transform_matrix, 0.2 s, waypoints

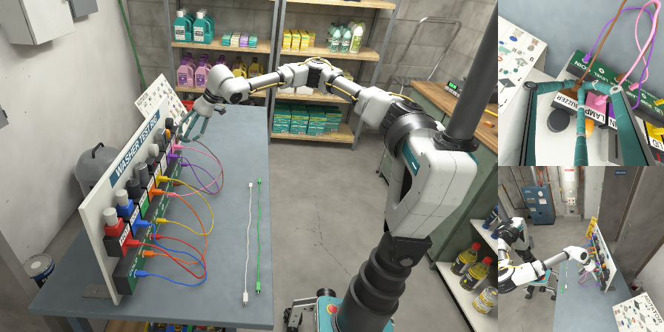R 773 -305 204, 50 6 -86, -12 99 0, 4, tips 0 -19 197, 3 1 199, -3 2 199. Base. Camera 395 642 783, 10 -81 -57, -99 -16 6
matrix: -0.857 -0.119 0.502 0.773 -0.104 0.993 0.058 -0.305 -0.506 -0.003 -0.863 0.204; gripper: 0.004; thumb: 0.000 -0.019 0.197; index: 0.003 0.001 0.199; middle: -0.003 0.002 0.199
base: 0.000 0.000 0.000

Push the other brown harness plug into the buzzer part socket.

matrix: -0.855 -0.121 0.504 0.790 -0.106 0.993 0.059 -0.302 -0.508 -0.002 -0.862 0.203; gripper: 0.072; thumb: 0.000 0.018 0.180; index: -0.047 -0.027 0.162; middle: 0.047 -0.027 0.162
